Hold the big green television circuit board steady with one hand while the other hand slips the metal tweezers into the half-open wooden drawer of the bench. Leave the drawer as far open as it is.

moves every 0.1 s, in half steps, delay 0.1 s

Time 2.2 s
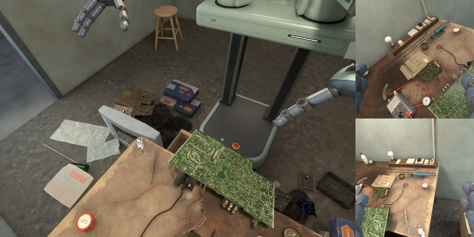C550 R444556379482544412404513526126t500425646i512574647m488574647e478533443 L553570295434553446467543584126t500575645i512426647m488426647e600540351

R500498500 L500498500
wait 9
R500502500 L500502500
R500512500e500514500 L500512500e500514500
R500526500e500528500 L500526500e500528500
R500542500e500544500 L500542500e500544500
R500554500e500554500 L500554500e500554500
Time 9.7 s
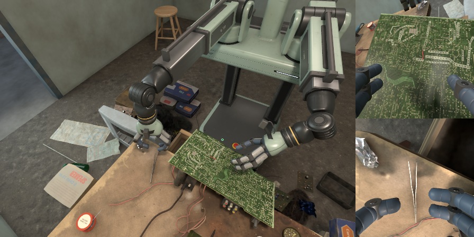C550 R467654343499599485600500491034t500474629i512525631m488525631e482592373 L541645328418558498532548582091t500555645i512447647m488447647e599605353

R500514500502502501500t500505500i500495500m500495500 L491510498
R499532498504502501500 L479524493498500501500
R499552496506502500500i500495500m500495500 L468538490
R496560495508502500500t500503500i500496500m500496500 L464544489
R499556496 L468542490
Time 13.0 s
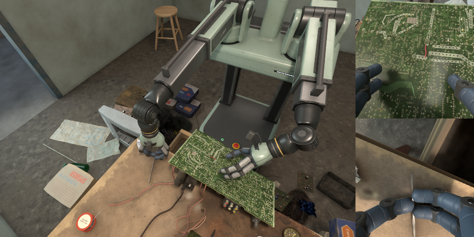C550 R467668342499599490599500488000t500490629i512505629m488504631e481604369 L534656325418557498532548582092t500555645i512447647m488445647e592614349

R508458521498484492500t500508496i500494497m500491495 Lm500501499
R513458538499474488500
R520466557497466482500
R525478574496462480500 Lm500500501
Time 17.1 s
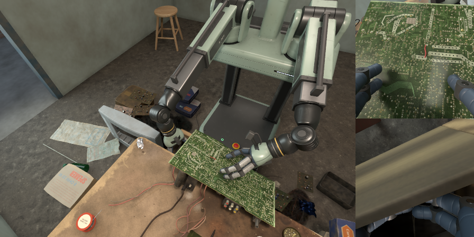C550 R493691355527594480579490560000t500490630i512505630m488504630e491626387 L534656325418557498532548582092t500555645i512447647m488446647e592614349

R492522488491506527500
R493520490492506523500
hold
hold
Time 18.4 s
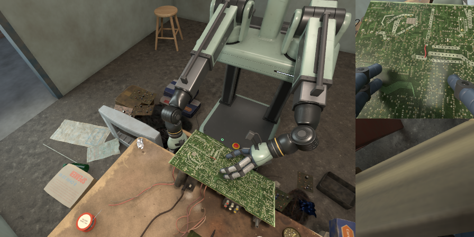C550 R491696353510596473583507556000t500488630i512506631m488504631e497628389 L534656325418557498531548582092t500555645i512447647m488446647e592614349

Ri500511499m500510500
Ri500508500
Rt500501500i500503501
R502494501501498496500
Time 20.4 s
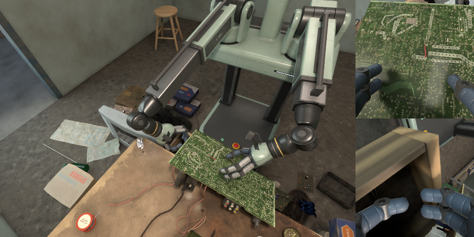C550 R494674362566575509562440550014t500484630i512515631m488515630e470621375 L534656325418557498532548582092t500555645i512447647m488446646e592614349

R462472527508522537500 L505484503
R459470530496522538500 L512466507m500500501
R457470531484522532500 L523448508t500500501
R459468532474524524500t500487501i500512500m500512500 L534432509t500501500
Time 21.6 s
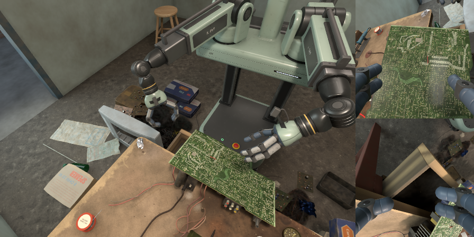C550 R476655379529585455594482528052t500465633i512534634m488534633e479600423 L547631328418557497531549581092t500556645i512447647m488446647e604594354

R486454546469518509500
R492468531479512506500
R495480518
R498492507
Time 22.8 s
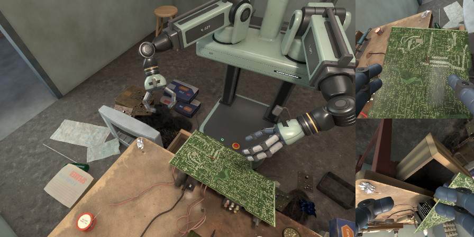C550 R474648386519577439598492520052t500465633i512534634m488534633e483598436 L547631328418557497531549581092t500556645i512447647m488446647e604594354

hold
hold
hold
hold
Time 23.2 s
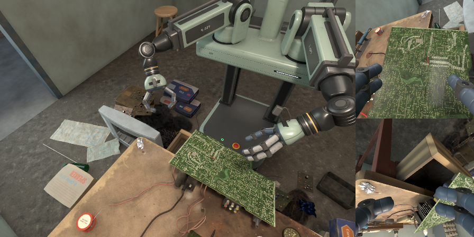C550 R474648386519577439598492520052t500465633i512534634m488534633e483598436 L547631328418557497531549581092t500556645i512447647m488446647e604594354

done
